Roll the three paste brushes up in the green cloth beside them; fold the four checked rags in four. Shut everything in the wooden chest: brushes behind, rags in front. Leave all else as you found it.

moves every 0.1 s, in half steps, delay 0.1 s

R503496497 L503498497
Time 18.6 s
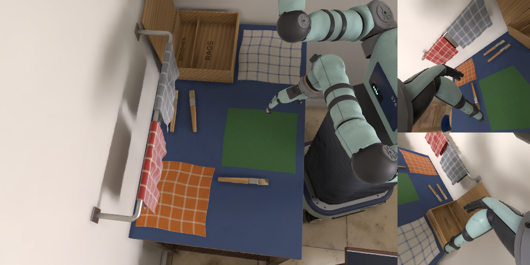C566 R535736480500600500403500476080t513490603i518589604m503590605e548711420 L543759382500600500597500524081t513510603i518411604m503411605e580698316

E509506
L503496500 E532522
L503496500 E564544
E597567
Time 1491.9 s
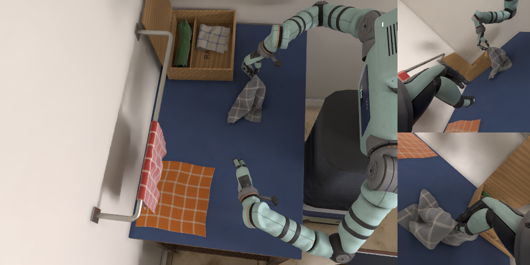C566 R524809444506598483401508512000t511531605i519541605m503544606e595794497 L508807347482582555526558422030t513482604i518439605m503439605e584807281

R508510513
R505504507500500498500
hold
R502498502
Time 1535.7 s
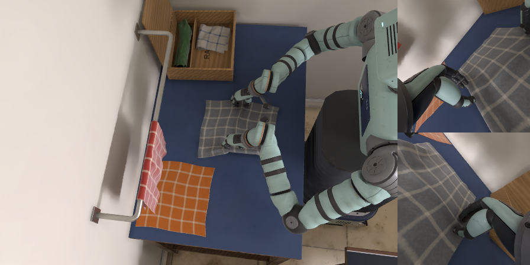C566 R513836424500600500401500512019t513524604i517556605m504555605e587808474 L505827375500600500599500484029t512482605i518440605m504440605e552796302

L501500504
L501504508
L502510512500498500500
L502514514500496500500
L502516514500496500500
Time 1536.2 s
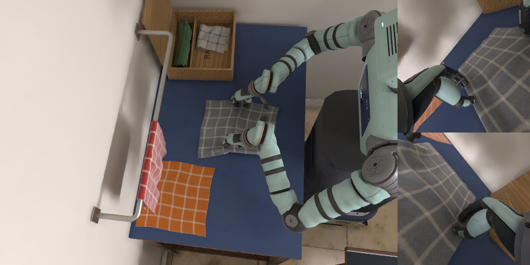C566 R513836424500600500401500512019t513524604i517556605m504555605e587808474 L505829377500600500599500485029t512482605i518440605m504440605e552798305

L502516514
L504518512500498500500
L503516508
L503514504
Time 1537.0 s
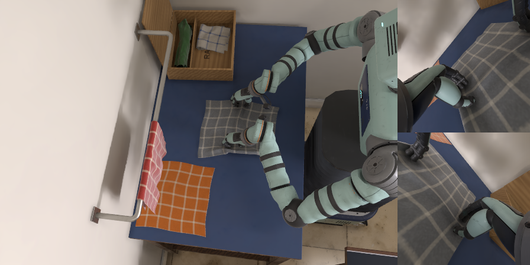C566 R513836424500600500401500512019t513524604i517556605m504555605e587808474 L505836380500600500599500487029t512482605i518440605m504440605e552799307

hold
L502500500
Li499500500
hold
Lt501500500
Rt500501500 Lt501497500i500503500m500502501
Rt500505499i500497499m500498499 Lt501495500i500505500m500504501
Rt501509498i500494499m500497499 Lt500495500i500505500m500504500
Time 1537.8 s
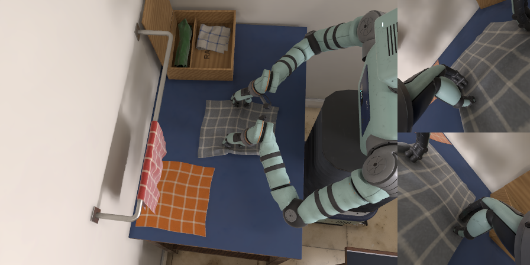C566 R513836424500600500401500512018t513524604i517556605m504555605e587808474 L505836380500600500599500487027t513481604i517441605m504441605e553799307

Rt501509498 Lt500495500i500506500m500505500
Ri500496499m500498500 Lt500496500i500506500m500505500
Rt500504499m500498500 Lt500496500i500506500m500505500
Ri500498500 Lt500495500i500506500m500505500
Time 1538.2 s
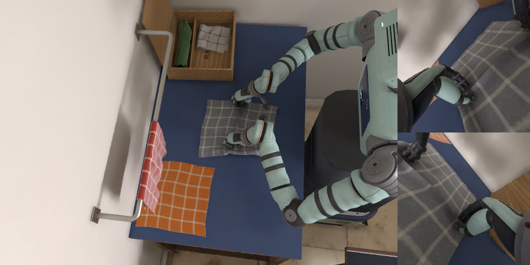C566 R513836424500600500401500512005t514533602i517550604m504552604e587808474 L505836380500600500599500487015t513475605i517448606m504447605e553799307

Rt500502500i500498500m500499500 Lt500495500i500506500m499505500
Rm500499500 Lt500495500i500506500m499505500
Rt500502500i500498500m500498500 Lt500495500i500507500m500505500
Lt500495500i500507499m500506500
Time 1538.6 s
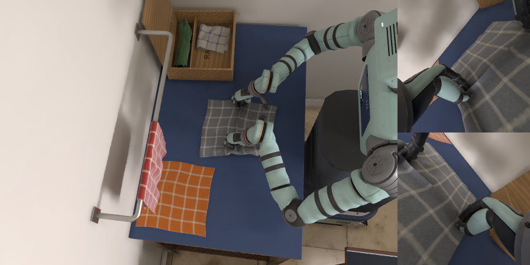C566 R513836424500600500401500512002t514535602i517549604m504550604e587808474 L505836380500600500599500487004t513470605i517454606m503453605e553799307

Rt500502499i500498499m500498500 Lt500494500i500507498m500506500
Rt500503499i500497499 Lt500493499m500506499
Lt500496499i500504499m500502499
Lt500490497i499507497m501504498
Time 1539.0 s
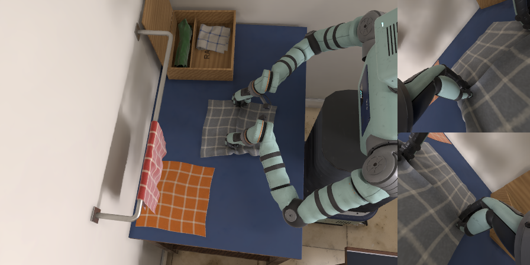C566 R513836424500600500401500512000t514535602i517548604m504548603e587808474 L505836381500600500599500487000t513469606i518457606m503457606e552799307

Lt501486495i499510496m501505497
Lt501484494i499511495m501506497
hold
Rm500499500
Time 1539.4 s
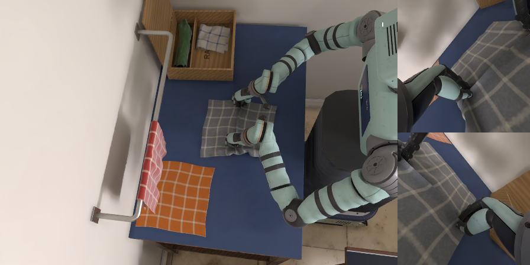C566 R513836424500600500401500512000t514535602i517548604m504548604e587808474 L505836380500600500599500487000t513469605i520460605m504457606e552799307

Lt500484495
Li496509496
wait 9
R502496500t500505499i500496499m500499500 L502498500t501483494i497511495m500507497
R502494500t500506498 L502496500t501482493
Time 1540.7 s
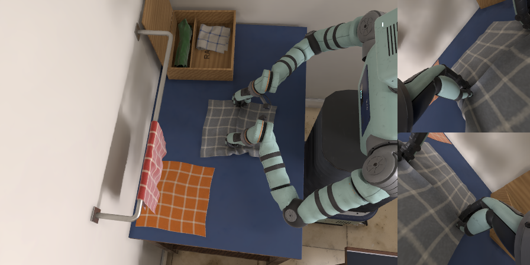C566 R513836424500600500401500512000t514535602i517548604m504547604e587808474 L505836380500600500599500487000t514468605i520458605m504457606e552799307

R502488500i500496499 L502490500
R502482500t500506498i500495499m500498500 L502484500
R502480500 L502482500
R500480498 L502480500
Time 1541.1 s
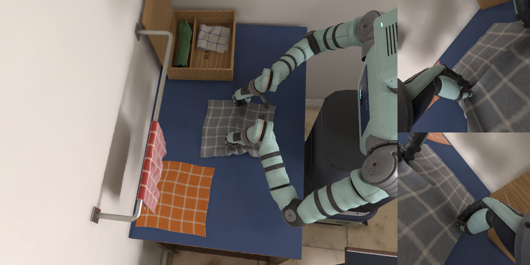C566 R513834424500600500401500512000t513536602i518547604m504546604e586808474 L505834380500600500599500487000t514469605i521459605m504457606e552799307

R498478498t501507498i499494498m500498499 L498476498502500502500
R494474499498502502500 L494474499
R488470502 L492472499502500502500
R486470500498500502500t501507497m500498499e480486503 L490468499
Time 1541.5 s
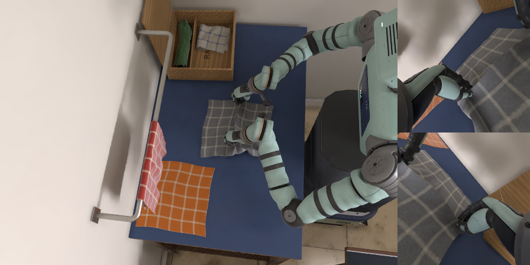C566 R511828424499600499401499513000t513536603i517547605m504546604e584807473 L503829380499600501599501487000t514469605i521459605m504457606e551798307

R486468500499500504500i500493497 L490466497502500502500
R484466502499500504500 L490466497503500504500
R486466500 L490468499503500504500
R486468500498500502500 L488468498502500502500
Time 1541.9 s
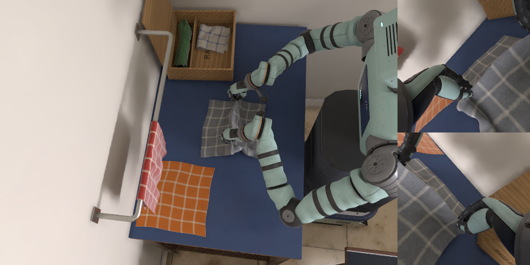C566 R507822424497600498401497512000t513536602i518547604m503545604e580805473 L500822380497600503599503487000t514469605i521459605m504457606e549795307

R484468500497500504500 L488466498502500502500
R484466500 L488466498504500503500e488482498
R484466500499500504500 L486466500e486480498
R482468500499500504500 L484468500502500502500
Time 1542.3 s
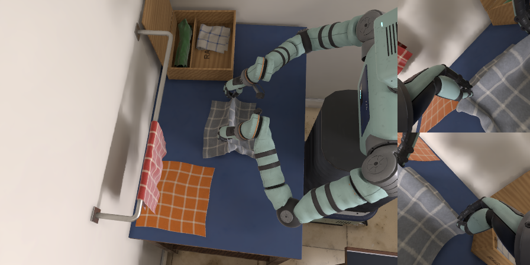C566 R503815424495600496401495512000t513536602i518547604m503545604e577802473 L497815380496600505599505487000t514469605i521459605m504457606e546792306

R476468503499500504500 L482468500503500504500
R474468501499500504500 L478466501
R476468501501500504500 L474468501501500504500
R474466503501500506500 L474468503501500506500
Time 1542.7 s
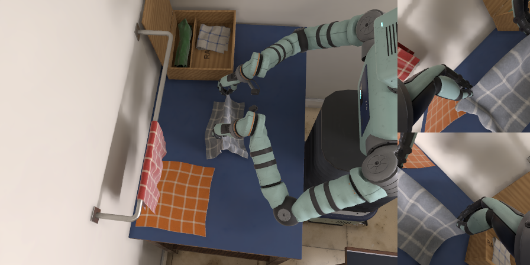C566 R497809424492600495401493512000t513536602i518547604m503545604e572799472 L491808380493600507599507487000t514469605i521459605m504457606e544788308

R474466503 L476468503503500506500
R474468501499500504500 L476466503503500504500
R474468501499500506500 L474468501501500504500
R474468503501500506500 L474468501501500506500
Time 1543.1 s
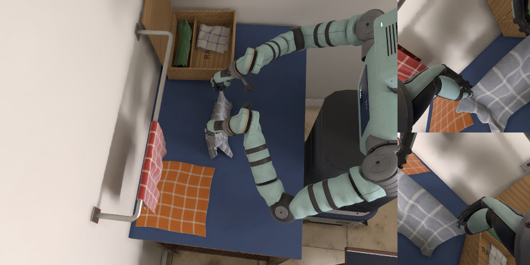C566 R491802425488599495401489512000t513536602i518547604m503545604e568795471 L485802381490599508599511487000t514469605i521459605m504457606e541784309

R476468503501500504500 L476468503
R478470501501500504500 L480470503503500504500
R484478502 L486478500
R492486501500500502500 L492486499501500504500
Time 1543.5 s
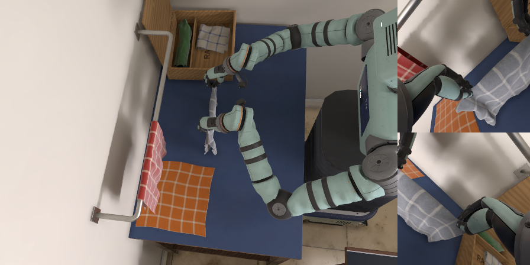C566 R485796426486599495402487512000t513536602i518547604m503545604e564791469 L480797381488599509598513488000t514469605i521459605m504457606e539781311

R498490500 L496492501
hold
hold
L504496499
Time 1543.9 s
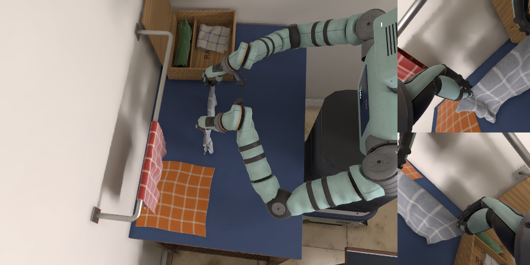C566 R485796426486599495402486512000t513536602i518547604m503545604e564790469 L479796381487599509598514488000t514469605i521459605m504457606e538781311

hold
hold
hold
hold
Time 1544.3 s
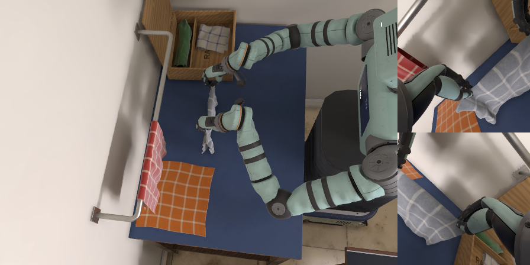C566 R485796426486599495402486512000t513536602i518547604m503545604e564790469 L479796381487599509598514488000t514469605i521459605m504457606e538781311

hold
hold
R508498499 L508496499500500498500
R516498498 L516496498
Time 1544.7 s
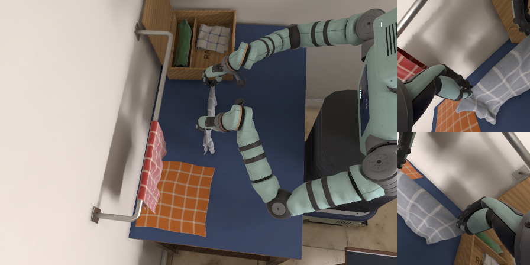C566 R485796426486599495402486512000t513536602i518547604m503545604e564790470 L480796381487599509598514488000t514469605i521459605m504457606e538781311

R528496496500500498500 L528498496500500498500
R538496495499500496500 L538496495498500498500
R545496492499500496500e511508507 L546496494497500496500
R549496492501500496500 L550496493497500494500
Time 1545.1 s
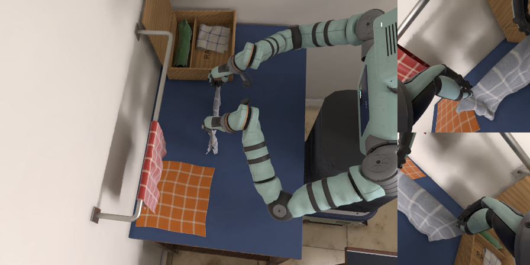C566 R493796425487599495401488512000t513536602i518547604m503545604e566793471 L487796380489599508598512488000t514469605i521459605m504457606e540783309

R552498493501500494500 L552496493
R554498493501500494500 L554498493497500496500
R554496493501500494500 L554498493499500494500
R552496493501500494500 L554496493499498494500e501500492
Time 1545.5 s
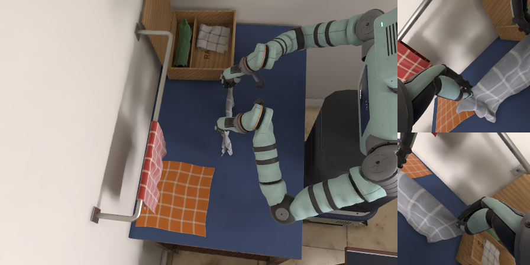C566 R504796423491599496401491512000t513536602i518547604m503545604e570796471 L499796379492599507599509487000t514469605i521459605m504457606e542785307

R552498493 L554498493497500494500e501498494
R554496493499500494500 L552498493497500494500
R554496493501500494500 L552496493497500494500
R553498491501500494500e502494514 L554496493497500494500
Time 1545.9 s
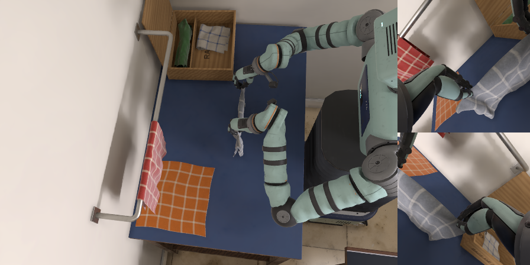C566 R516796422494600496401494512000t513536602i518547604m503545604e572799471 L510796378495600506599505488000t514469605i521459605m504457606e542785305

R553498491501500494500e494476533 L554496493497500494500
R552498493501500494500e490462544 L552498495497500494500e489474489
R548500494501500492500e488452544 L548500496497500492500e484460486
R542502497499500490500e487450540 L542502495497500490500e486464488
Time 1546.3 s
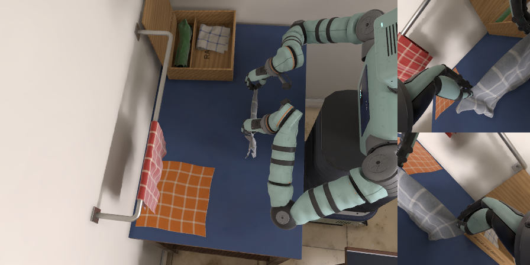C566 R527796420498600497401498512000t513536602i518547604m503545604e571792479 L521796376499600504599501487000t514469605i521459605m504457606e540780303

R534506496498500486500e492460529 L532508496498500488500e493482495
R522512497498500484500e494472517 L524512497498500486500e498496498
R508514499498500484500e497486508 L510514499498500484500e502506502
R498518500498500484500e499496504 L498518500498500484500e506516503
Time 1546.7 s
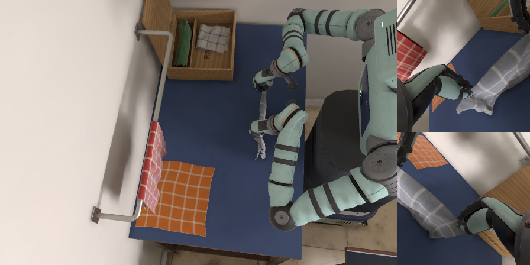C566 R532799420508600495401509512000t513536602i518547604m503545604e570786484 L526799376509600502599491488000t514468605i521459605m504457606e540778302

R490518501498500486500e500496502 L488518502498500486500e509520505
R484518502498500486500 L482520502498500486500e509520507
R478520503498500488500 L480520503498500488500e509522509
R476520503498500488500 L476520503499500490500e509522511
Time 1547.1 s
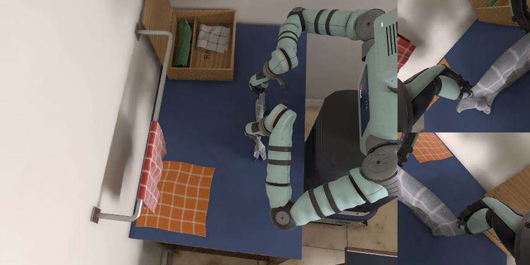C566 R528804420519598494403519512000t513536602i518547604m503545604e570786483 L523804376520598501597480488000t514468605i521459605m504458606e541782303

R474520503499500490500 L474520503499500490500e508522513
R472522502499500492500 L472520504499500492500
R472522502499500494500 L470522502499500492500
R470520504499500494500 L470520504499500492500
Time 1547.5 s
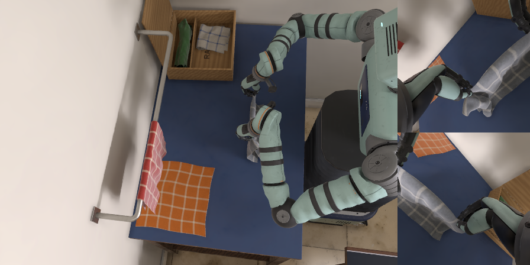C566 R522810421526596493404527512000t513536602i518547604m503545604e570790480 L516810377528596500595473488000t513467605i521459605m504459605e543786306

R470520504499500492500 L472520504499498494500
R470520504499500494500 L472520504499498494500
R472520504499500494500 L470520504499500494500
R472520504499500494500 L470520504499500494500
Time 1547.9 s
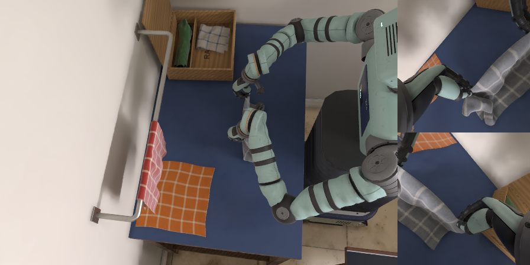C566 R515815422533594493406533511000t513537602i518547604m503545604e568792476 L509815378533594499594467489000t513467605i521459605m504459605e543788309

R472520502499500494500 L472520504501500494500
R470520504499500494500 L472520504501500494500e503510524
R472520504499500494500 L474520503499500494500
R474520503499502494500 L474520503499500494500
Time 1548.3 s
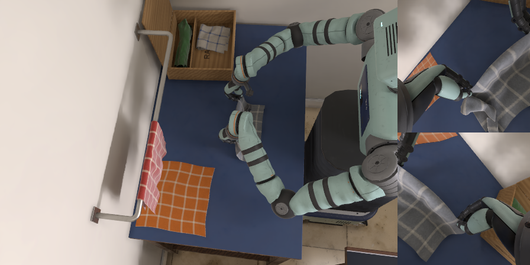C566 R508820423538592492409539511000t513537602i518547604m503545604e566792471 L503820379539592499591461489000t513467605i521459605m504459605e543790314

R476518503499500496500 L474520501499500496500
R476518503499500496500 L476518503499500496500
R476518503499500496500 L476518503499500496500
R474518503499500496500 L474518503499500496500
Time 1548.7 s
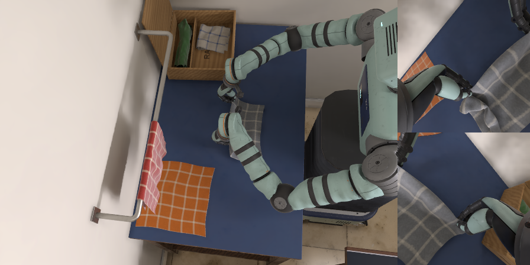C566 R502825423542590491410543511000t513537602i518547604m503545604e564792467 L497825379543590498589457489000t513467605i521459605m504459605e542789318

R474518503499500496500 L476518503499500496500
R476518503499500496500 L476518501499500496500
R478516503499500496500 L478516503499500496500
R480514501500500498500 L480514503499500496500
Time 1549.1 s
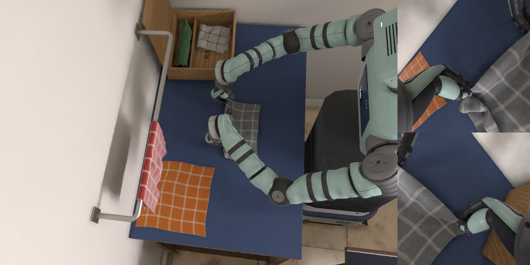C566 R496830424546588491413547510000t513537602i518547604m503545604e561790463 L491830380547588498587453489000t513467605i521459605m504459605e541787323

R482512502500500498500 L482512502
R484510502500500498500 L484510502500500498500
R486506502500500498500 L486506502
R490506501 L490506501500500498500
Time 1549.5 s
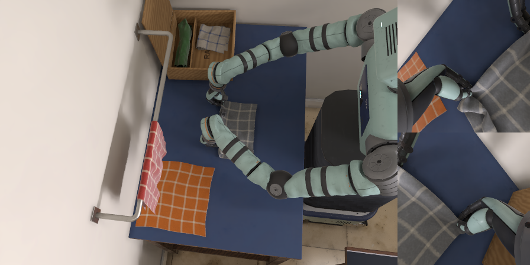C566 R492833425549587491414550510000t513537602i518547604m503545604e558788459 L486833381550587497586450489000t513467605i521459605m504459605e540785328

R494502501500502500500 L494504499
R496500501 L496500501
R500498500500500500500
hold
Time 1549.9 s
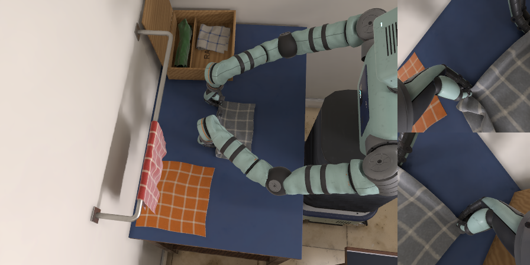C566 R491834425549587490414550511000t513537602i518547604m503545604e557787458 L485834381550587497586450489000t513467605i521459605m504459605e539784330

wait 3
Lt501484494
Lt500490496i496506497m500500498
L502496498t500501499i497495500m500491500
Lt500509499i498487500m500487500
L502496500t501511500i499485500m500486500
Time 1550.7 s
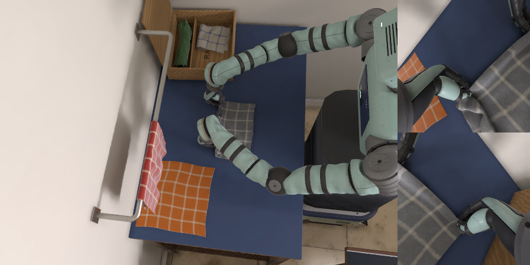C566 R491834425549587490414550511000t513537602i518547604m503545604e557787458 L485834381550587497586450489003t512468604i519454605m504452605e539784330

Lt500510500i499489500m500491500
Lt500504500i499495500m500497500
Li499500500
hold
hold
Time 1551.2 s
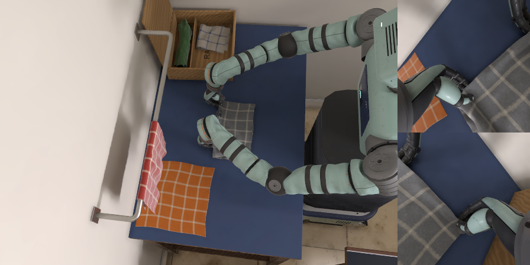C566 R491834425549587490414550511000t513537602i518547604m503545604e557787458 L485834381550587497586450489020t513477604i517444605m504444605e539784330

L500498500
L498496500
L496494501
L492492499
L490488499
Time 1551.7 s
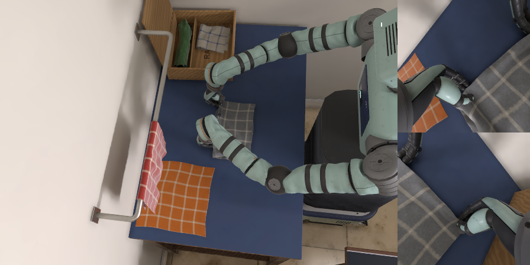C566 R491834425549587490414550511000t513537602i518547604m503545604e557787458 L484834381550586497586450489020t513477604i517445605m504444605e539783331

L492484497501502504500
L495478493501506508500
L502472486500510512500
L511468478500514516500
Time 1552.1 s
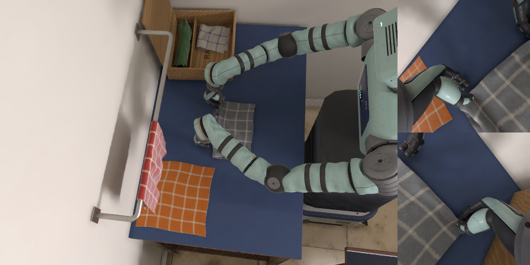C566 R491834425549587490414550511000t513537602i518547604m503545604e557787458 L482830380546588496587454486020t513477604i517445605m504444605e538782328

L515464476502516518500
L517464476502516518500
L521468475502516518500
L527474474504516518500
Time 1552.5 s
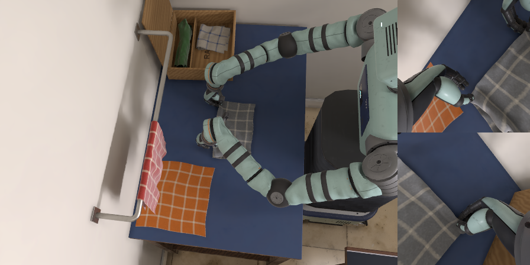C566 R491834425549587490414550511000t513537602i518547604m503545604e557787458 L484823375532594492591467475020t513477604i517445605m504444605e541786316

L531482474506516517500
L535490475507518519500
L537492477509516519500
L536494479508514515500
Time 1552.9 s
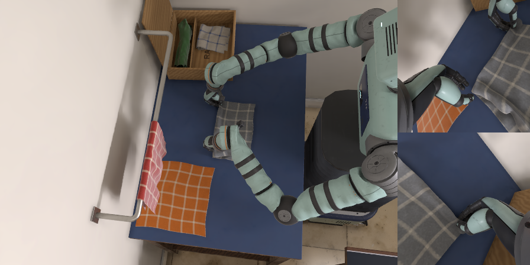C566 R491834425549587490414550511000t513537602i518547604m503545604e557787458 L490821370516598493591482462020t513477604i517445605m504444605e547791303

L528496484506512511500
L519496489503508508500
hold
hold
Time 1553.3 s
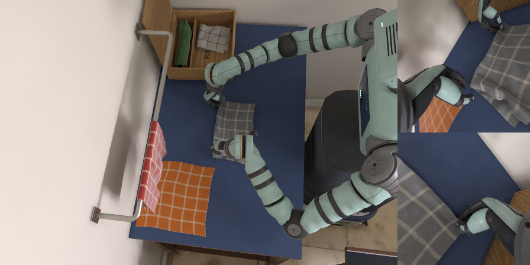C566 R491834425549587490414550511000t513537602i518547604m503545604e557787458 L495820366507600496589492455020t513477604i517445605m504444605e551794297

hold
hold
R502496500i499494498m500498500
Rt500497501i500502501m500506502
R502498500t499478503i500519502m500522502
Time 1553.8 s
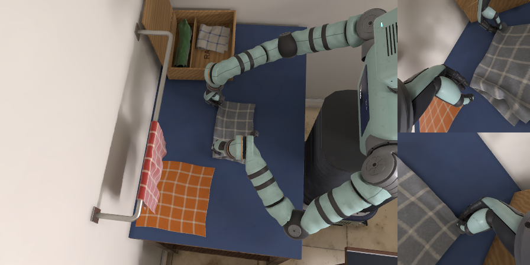C566 R491834425549587490414550511000t513536602i518548605m503546604e557787458 L495820366508600496589491455020t513477604i517445605m504444605e551794297

Rt500465502i500528501m500531501
Rt500468501i500527500
Ri500521498m500519499
Ri500519498m500516499
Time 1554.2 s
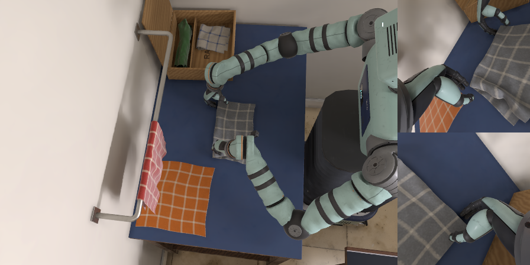C566 R491833424549587490414549511053t513503605i517568606m503570605e557787458 L496820366508600496589491455020t513477604i517445605m504444605e551794297

Ri500518498m500515500
Ri500518498m500514500
Ri501519497m500514500
Ri501520497m500514500
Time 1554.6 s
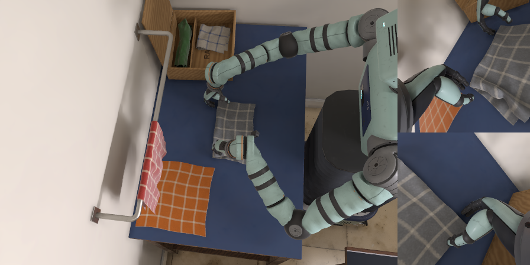C566 R491832424548587490413549511061t513500604i517572606m503575604e557787458 L496820366508600496589491455020t513477604i517445605m504444605e551794298

Ri501521496m500514500
Ri501521496m500514500
Ri501521495m501514500
Ri501521495m501514500
R499512504i501521495m501514500
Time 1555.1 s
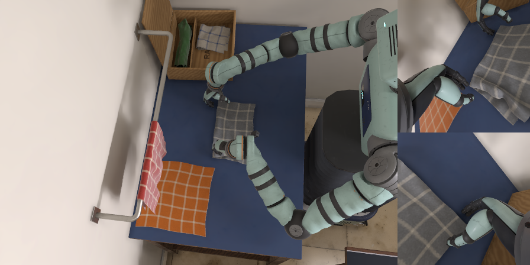C566 R491832424548587490413549511064t513500604i517576605m503577604e557787458 L496820366508600496589491455020t513477604i517445605m504444605e551794298

Ri501521495m500514500
R496512503m500514500 L500498500
R493512505m500514500 L500498498
R491510505 L499496494
